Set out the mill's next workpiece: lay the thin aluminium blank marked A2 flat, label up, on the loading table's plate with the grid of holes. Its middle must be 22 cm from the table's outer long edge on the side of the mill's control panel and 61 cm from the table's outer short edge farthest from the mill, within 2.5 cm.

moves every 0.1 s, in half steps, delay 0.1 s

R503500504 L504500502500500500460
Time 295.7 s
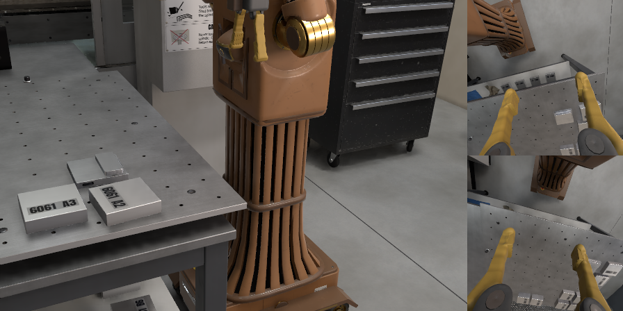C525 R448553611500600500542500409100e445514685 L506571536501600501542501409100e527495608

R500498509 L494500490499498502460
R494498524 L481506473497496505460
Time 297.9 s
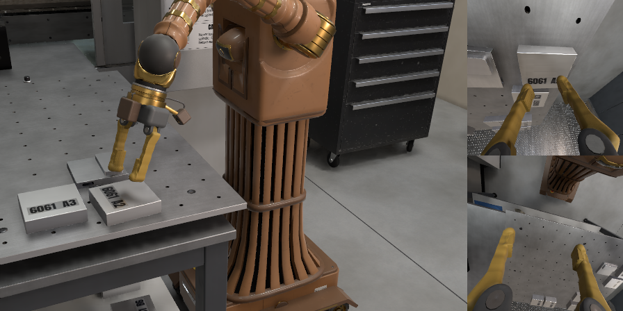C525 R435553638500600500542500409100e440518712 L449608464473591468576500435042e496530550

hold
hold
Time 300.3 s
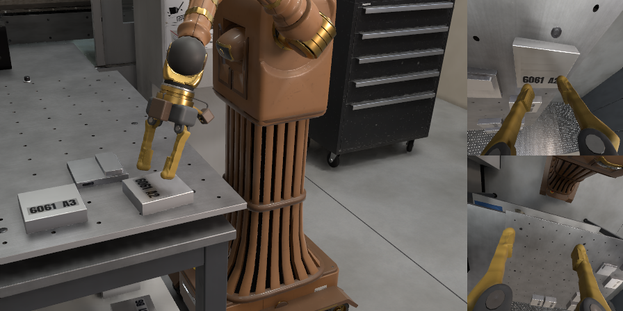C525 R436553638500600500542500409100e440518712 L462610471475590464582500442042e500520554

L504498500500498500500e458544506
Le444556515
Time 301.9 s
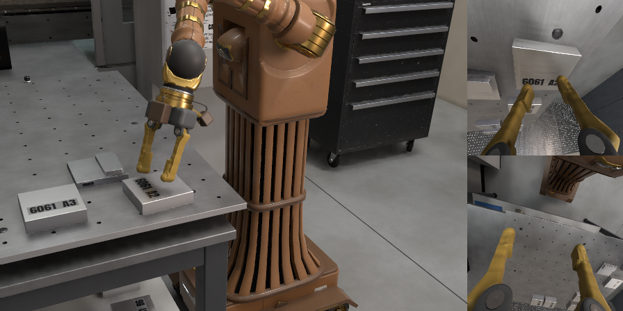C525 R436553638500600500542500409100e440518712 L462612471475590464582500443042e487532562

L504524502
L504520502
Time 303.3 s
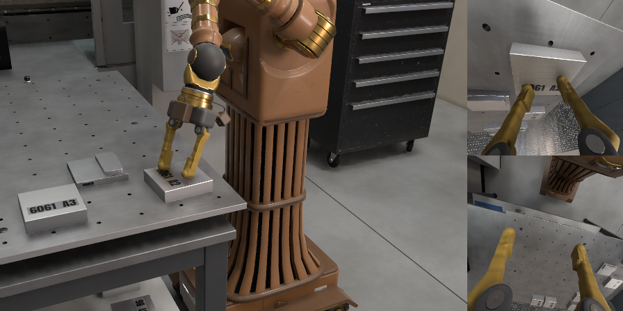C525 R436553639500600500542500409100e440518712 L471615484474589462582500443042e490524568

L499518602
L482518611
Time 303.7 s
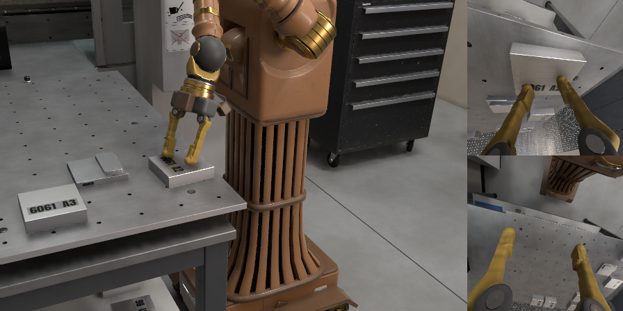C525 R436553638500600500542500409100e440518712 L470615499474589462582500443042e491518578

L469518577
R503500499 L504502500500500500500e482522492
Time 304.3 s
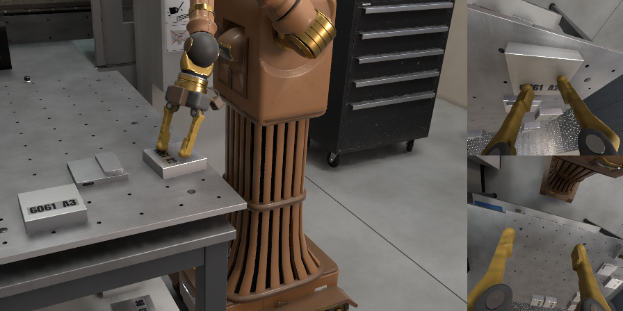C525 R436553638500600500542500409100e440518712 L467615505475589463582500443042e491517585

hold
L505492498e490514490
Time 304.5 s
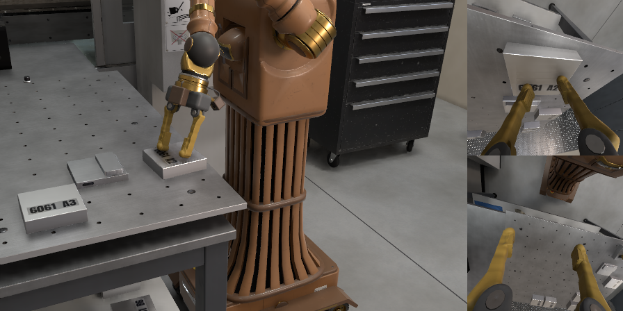C525 R436553639500600500542500409100e440518712 L467615504475589463582500443042e491517585

L506474497e501502489
L507454492e513490489
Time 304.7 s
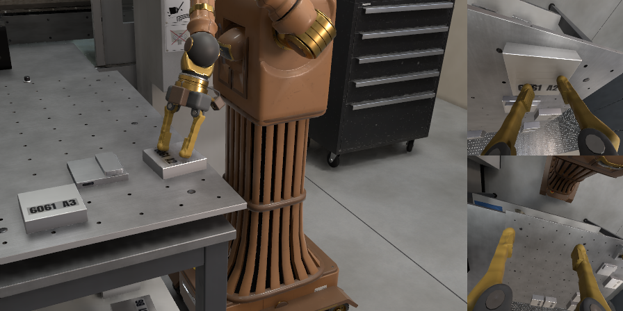C525 R436553638500600500542500409100e440518712 L467614504475589463582500443042e492516585

L512440486e517484486
L513448484e509492487
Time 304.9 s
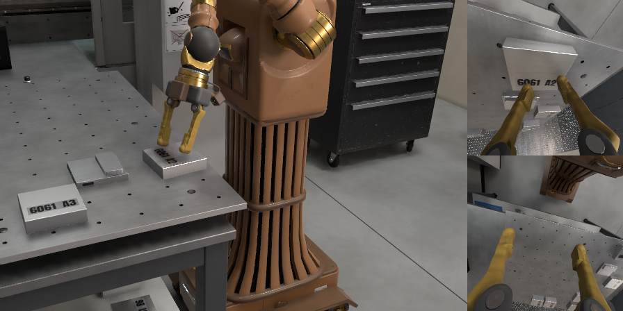C525 R436553638500600500542500409100e440519712 L468611504475589463582500443042e493515585

L511466488e496504486
hold
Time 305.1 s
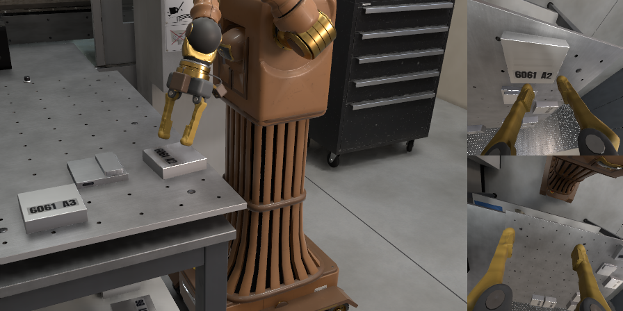C525 R436553638500600500542500409100e440518712 L468606502475589462582500443042e496512585

hold
hold
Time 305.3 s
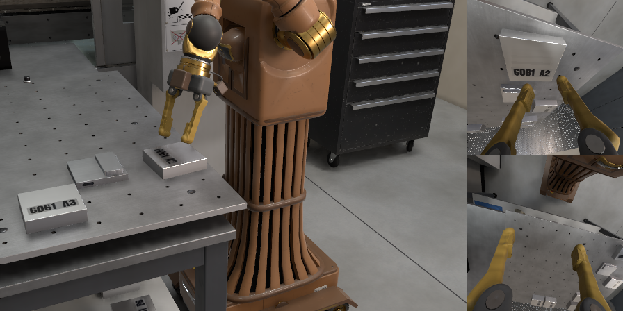C525 R436553638500600500542500409100e440518712 L469605502475589463582500443042e497510584

R504498502
hold
hold
L504500502
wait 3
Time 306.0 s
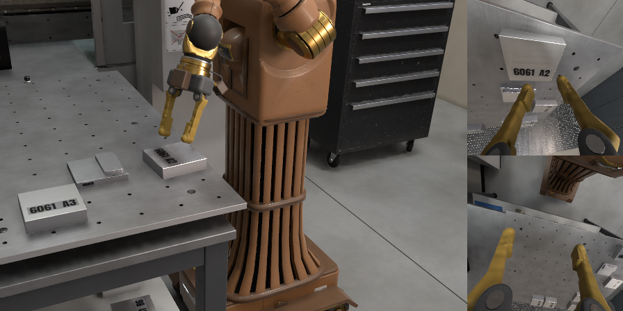C525 R436553639500600500542500409100e440518712 L469605502475589462582499443042e497510584

L504502497499500502500
L502506492498502504500
L501510487495506504500e497512455
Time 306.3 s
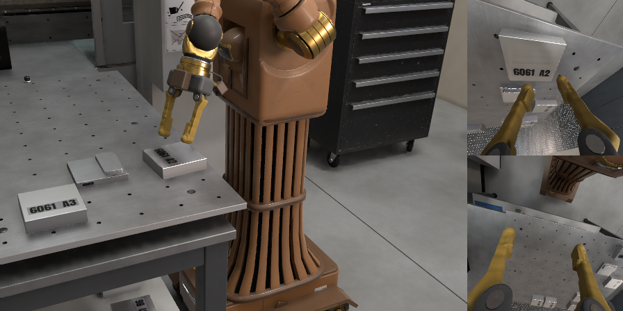C525 R436553639500600500542500409100e440518712 L469605501475589462582500443042e497510584

L499514481493508508500e511504438
L497518476491510509500e526500420
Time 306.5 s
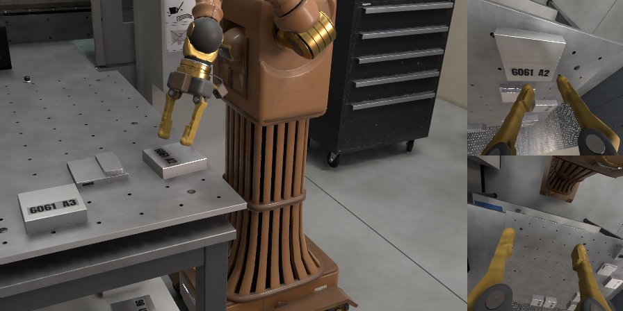C525 R436553639500600500542500409100e440518712 L468606500473588462581500442042e499510582

L500522475491510509500e538498407
L500524479489510508500e549502395
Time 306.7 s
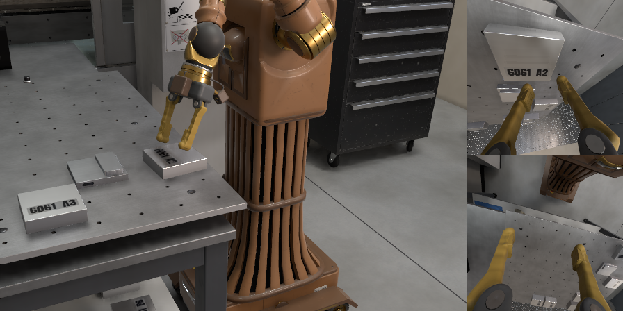C525 R436553639500600500542500409100e440519712 L467608498469586460579500439042e505507572

L502526488491508504500e561506390
L503524499493508501500e576514382
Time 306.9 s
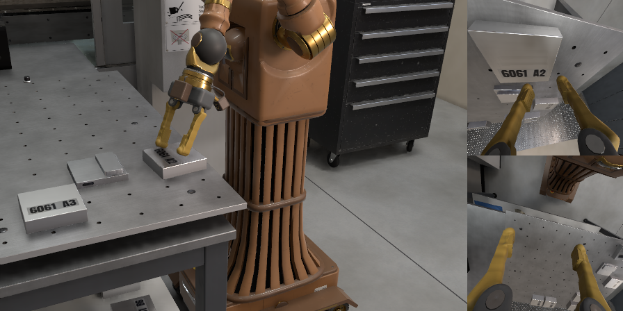C525 R436553639500600500542500409100e440518712 L467610496467585459578500437042e513505563

L500514509496510500500e583524383
L501506519500512496500e575532397
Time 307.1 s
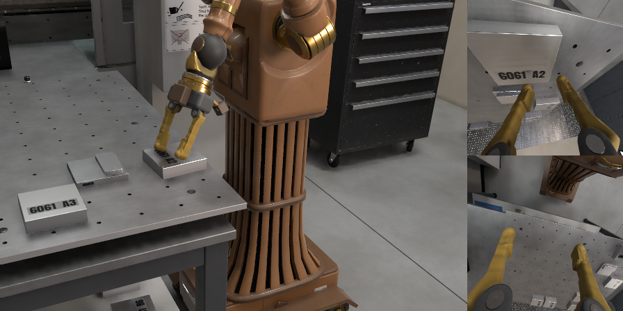C525 R436553638500600500542500409100e440519712 L466611495466584458576499435042e522505554

L503502531502514492500e576538403
L503494540507514492500e580546405
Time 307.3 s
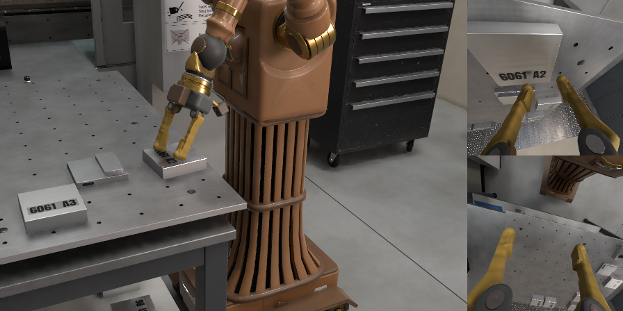C525 R436553638500600500542500409100e440519712 L466611496466584459575498433042e526505551

L504488543511516492500e579552407
L505482541513518493500e565554419
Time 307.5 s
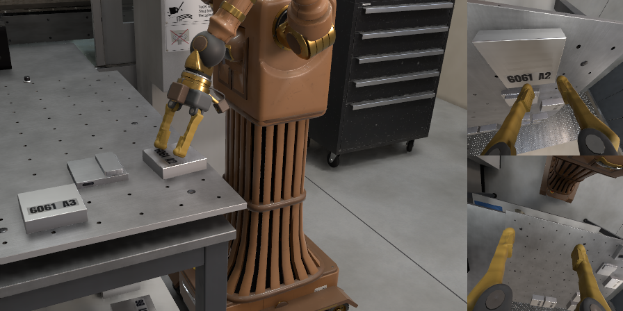C525 R436553638500600500542500409100e440519712 L466611500466587463571497430042e538508542

L504480539513518493500e548552433
L503484531510514494500e526546448
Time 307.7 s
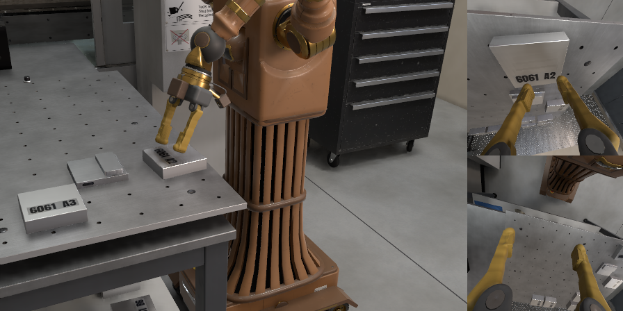C525 R436553639500600500542500409100e440518712 L466609503466589468567499426042e545511537

L505488521506510497500e506538464
Le488528475
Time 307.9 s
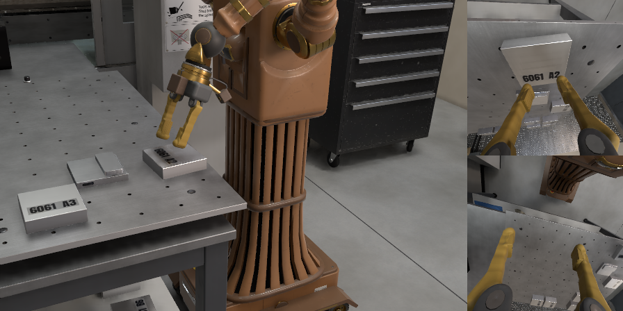C525 R436553639500600500542500409100e440518712 L466608505467590471565500424042e547512536

L503496506
hold
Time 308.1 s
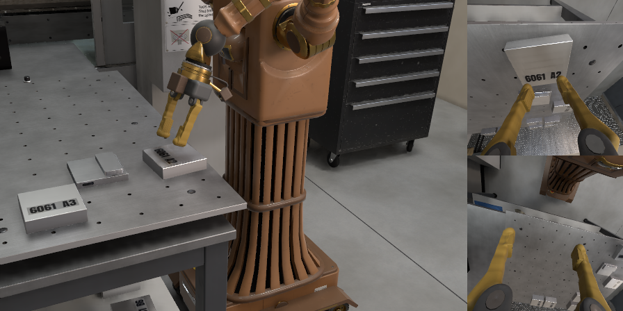C525 R436553639500600500542500409100e440519712 L466608506466590472564500423042e550514534

hold
hold
hold
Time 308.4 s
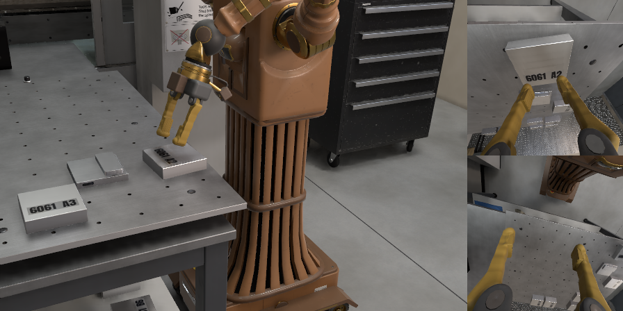C525 R436553639500600500542500409100e440519712 L466608506466590472564500423042e550514534

L504508500
L504524500
L506534501
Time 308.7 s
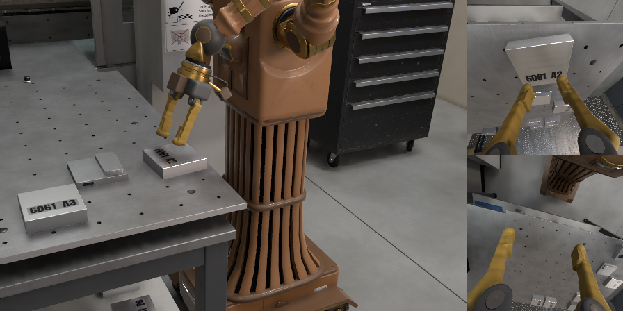C525 R436553639500600500542500409100e440518712 L466609506466590472564500423042e549514534

L505538503
L505532503
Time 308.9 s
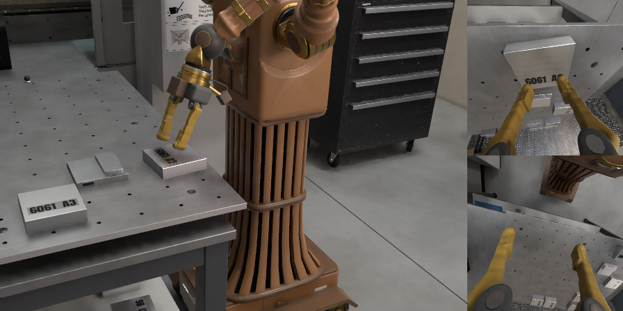C525 R436553639500600500542500409100e440518712 L466611506466590472564500423042e548515533

L505528503
L505522503
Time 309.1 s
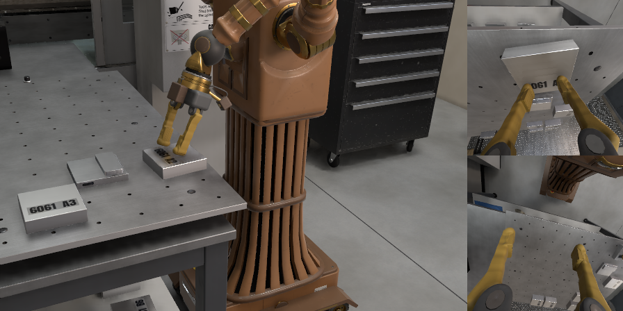C525 R436553639500600500542500409100e440518712 L466614506466590472564500423042e545515533

L505520503
L502520505
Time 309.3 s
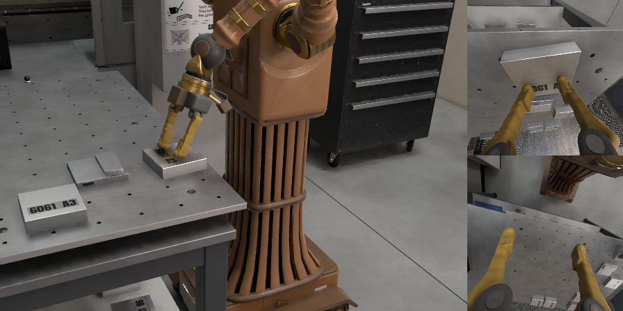C525 R436553639500600500542500409100e440518712 L466615506466590471564500423042e545515533

L499520511
L490518522
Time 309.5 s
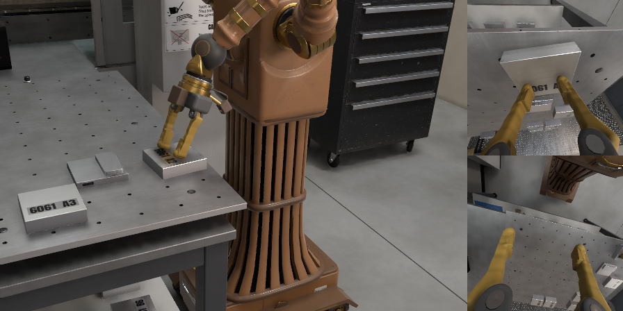C525 R436553639500600500542500409100e440518712 L466615506466589471564500423042e544515533

L480516537
L466514554
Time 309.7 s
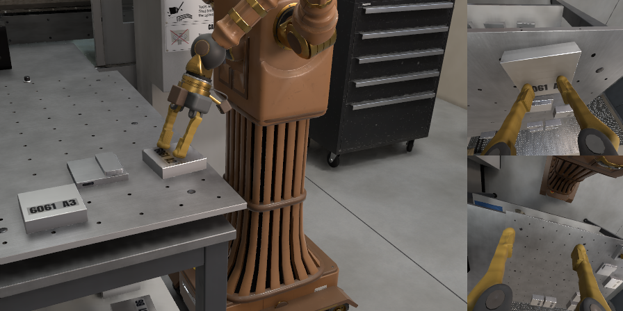C525 R436553639500600500542500409100e440519712 L465615507466589471564500423042e543514534

L455514569
L442514584
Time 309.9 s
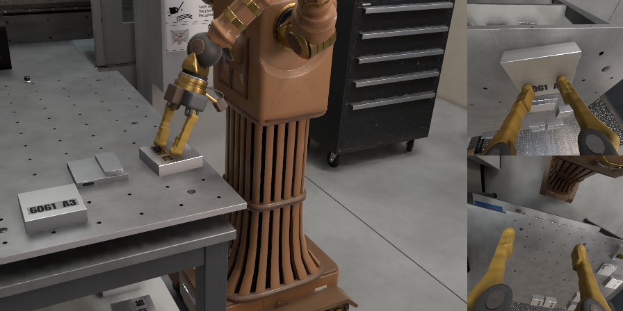C525 R436553639500600500542500409100e440519712 L462615511466589471564500423042e539513536

L430514598
L420514607
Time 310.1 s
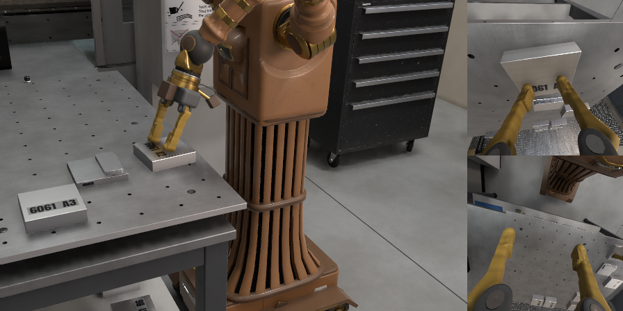C525 R436553639500600500542500409100e440519712 L459615515466590471564500423041e536513537

L416514611
L411514611
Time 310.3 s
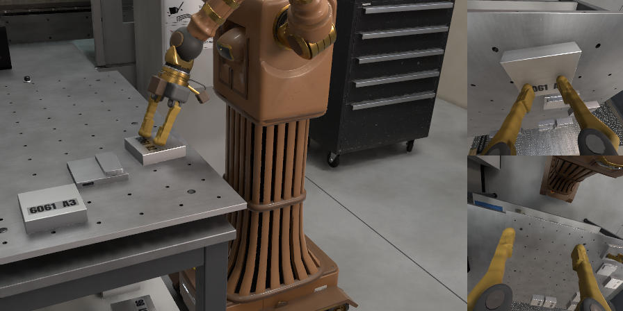C525 R436553639500600500542500409100e440518712 L450615525466590471564500423041e525511543

L407514611
L403514606
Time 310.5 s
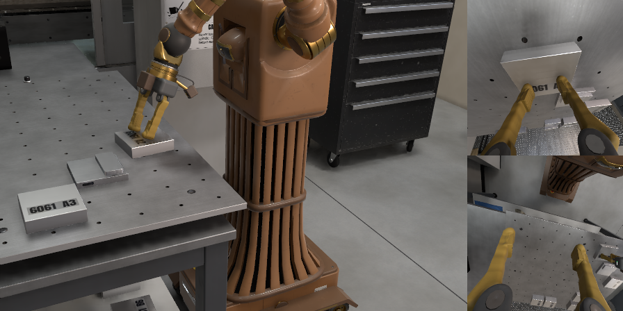C525 R436553639500600500542500409100e440518712 L445615531466590471564500423041e521511546

L399514604
L399514600
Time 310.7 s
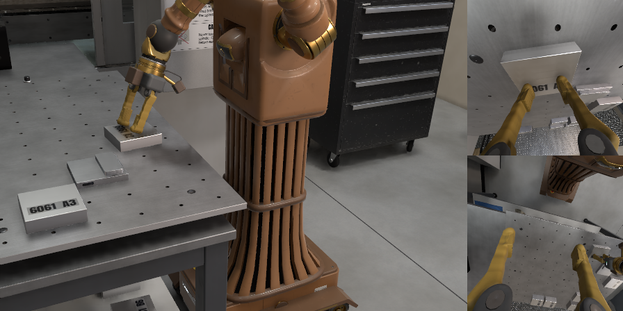C525 R436553639500600500542500409100e440518712 L437615539466590471564500423041e514512550

L400514598
L403514593
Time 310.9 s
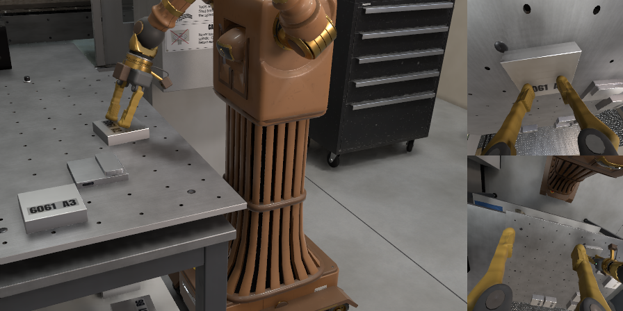C525 R436553639500600500542500409100e440518712 L429615547466590471564499424041e507514554

L406514587
L413516580
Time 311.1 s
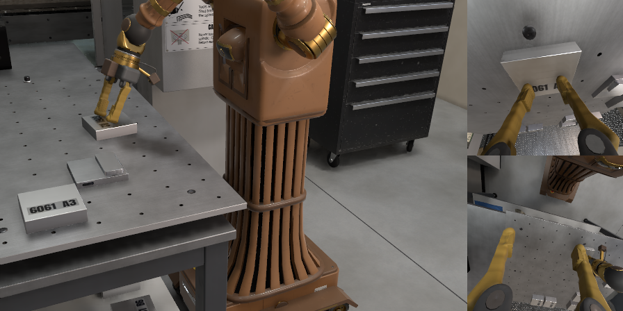C525 R436553639500600500542500409100e440518712 L419615555466590471564499424041e498519560

L418516574
L424516568
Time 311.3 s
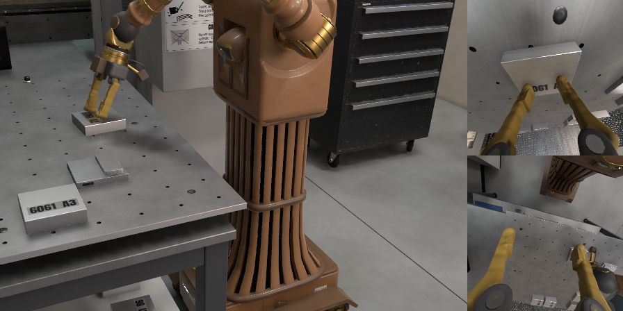C525 R436553639500600500542500409100e440518712 L414615560466590471564499424041e495521561

L430516564
L434514562
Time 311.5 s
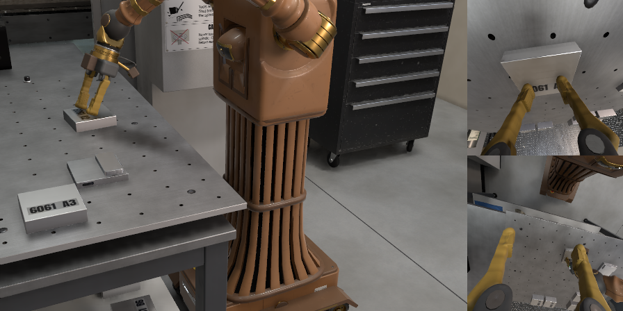C525 R436553639500600500542500409100e440518712 L407615565466590471564500424041e491524565

L439514557
L443516553
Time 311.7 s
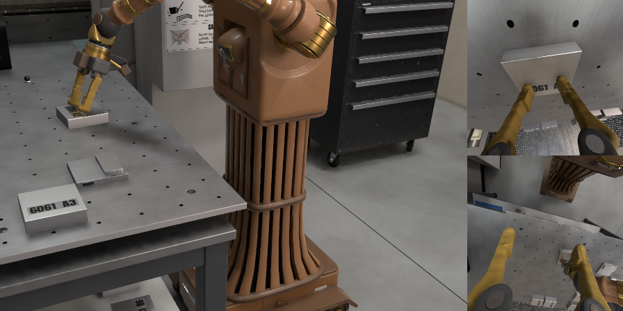C525 R436553639500600500542501409100e440518712 L402615569466590471564500424041e487528568

L449516547
L460516540
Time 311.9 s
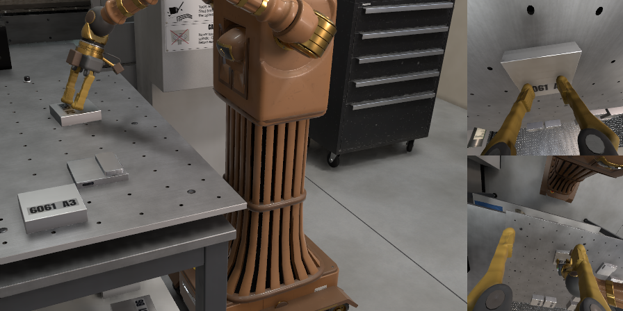C525 R436553639500600500542500409100e440518712 L395615574466590471564500423041e482533572

L471516532
L483516523
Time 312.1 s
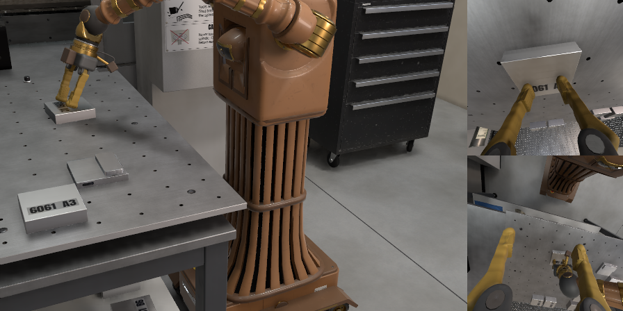C525 R436553639500600500542500409100e440518712 L393615576466590471564500423041e481535574

hold
hold
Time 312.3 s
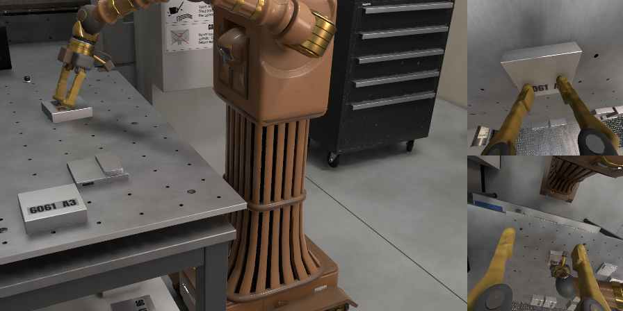C525 R436553639500600500542500409100e440518712 L390615578466590471564500424041e480537575

hold
hold
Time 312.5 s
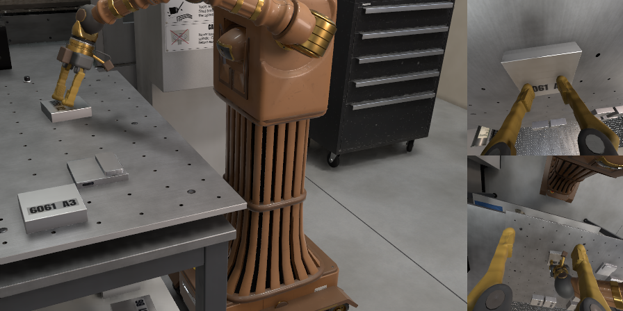C525 R436553639500600500542500409100e440518712 L390615578466590471564500424041e480537575

L504486505
L504470509501500498540
L514434517500500500540
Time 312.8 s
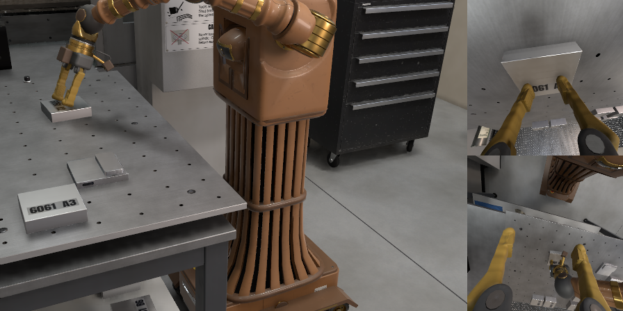C525 R436553638500600500542500409100e440519712 L390615578467590472564500423042e480537575

L527400522499500502540
L545388534499500502540
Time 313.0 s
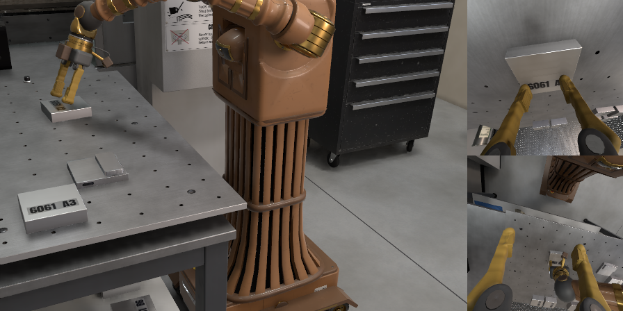C525 R436553638500600500542500409100e440519712 L391609580467590472564500423069e482533576

L555392544
L555412544
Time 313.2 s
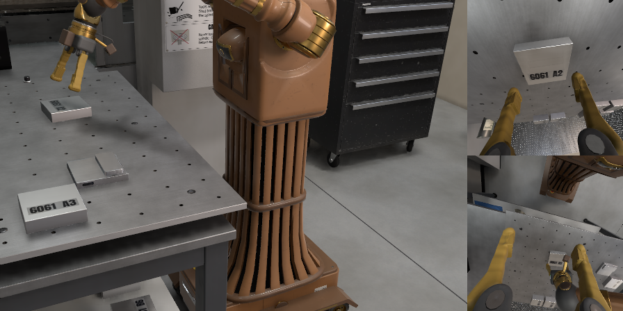C525 R436553639500600500542500409100e440518712 L394600582466590472564500423099e486526576

L551432540
L536460527
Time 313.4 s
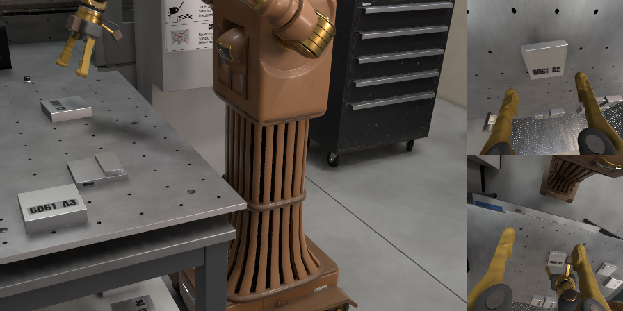C525 R436553639500600500542500409100e440518712 L397595585466590471564500423099e488523576

L522480514
L511492506
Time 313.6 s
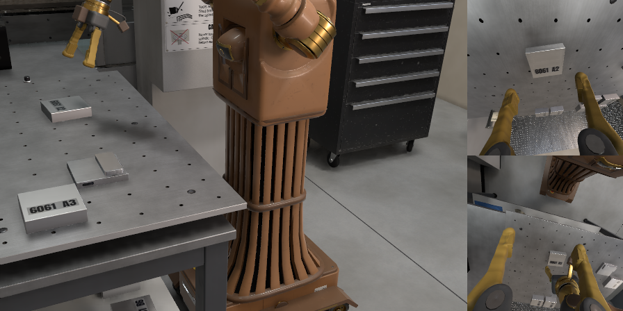C525 R436553639500600500542500409100e440518712 L401590588466590471564500423099e490520577

hold
hold
